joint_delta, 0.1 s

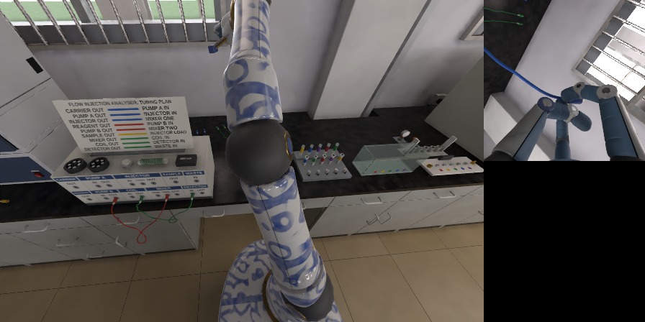R joints -49 28 -69 57 49 51 -23, 707 123 602, 87 17 -46, 45 9 89, 14, tips 0 28 101, 8 -1 128, -8 0 129. Torso joints 544. Base. Head -5 47. Camera 19 144 748, 68 -6 -73, -9 -100 0

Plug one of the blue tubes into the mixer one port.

R509504504494505503500498t500500500i485500490m513499492 B474505500
